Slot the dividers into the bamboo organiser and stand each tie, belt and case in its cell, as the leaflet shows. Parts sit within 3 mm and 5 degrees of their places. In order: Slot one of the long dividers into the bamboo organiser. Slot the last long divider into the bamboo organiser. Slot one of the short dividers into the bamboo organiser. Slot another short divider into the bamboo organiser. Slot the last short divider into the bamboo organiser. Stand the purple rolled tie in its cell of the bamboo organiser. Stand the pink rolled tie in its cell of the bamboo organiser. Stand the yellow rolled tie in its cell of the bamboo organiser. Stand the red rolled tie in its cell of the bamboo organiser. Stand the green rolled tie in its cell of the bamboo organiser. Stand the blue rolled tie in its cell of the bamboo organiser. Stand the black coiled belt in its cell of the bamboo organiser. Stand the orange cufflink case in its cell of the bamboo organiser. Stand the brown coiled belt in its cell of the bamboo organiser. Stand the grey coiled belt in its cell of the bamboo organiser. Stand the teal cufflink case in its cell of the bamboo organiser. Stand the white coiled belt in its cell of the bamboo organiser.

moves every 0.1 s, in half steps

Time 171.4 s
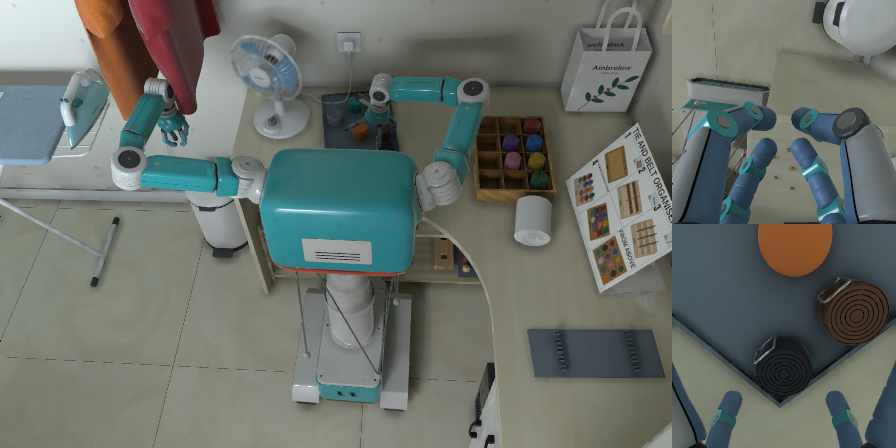C555 R505889618491599508599508512126t500395599i604500600m500558623r442500623e578827589 L345860589500600499425500566020t500517623i517500623m500483623r483500623e338811517

hold
R500498497500500500500
hold
R501496499
hold
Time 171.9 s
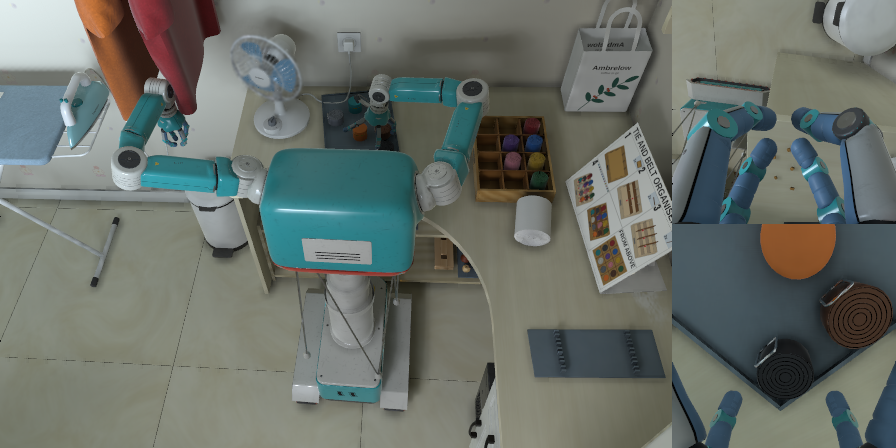C555 R505890618491599508599508512126t500395599i604500600m500558623r442500623e577827589 L345860589500600499425500566020t500517623i517500623m500483623r483500623e338811517

R501504499
R503520497500498500500
R504532498
R504536498
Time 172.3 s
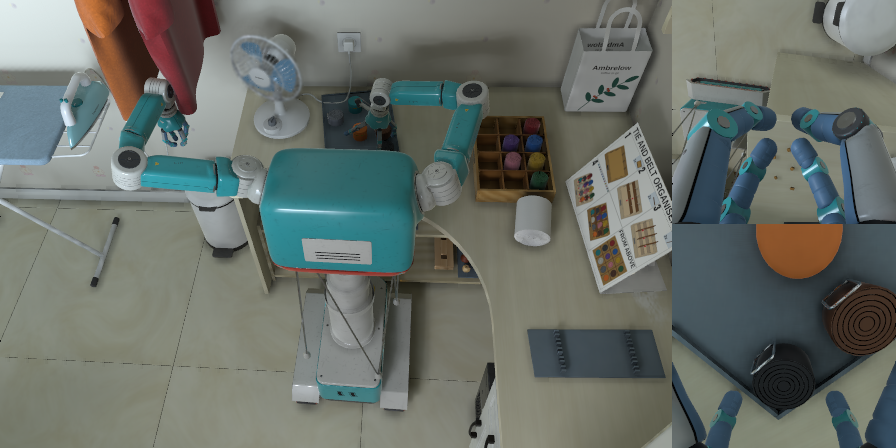C555 R506895618491599507599508513126t500395599i604500600m500558623r442500623e577829589 L345860589500600499425500566020t500517623i517500623m500483623r483500623e338811517

R501534499
R500528497
R499518499
hold
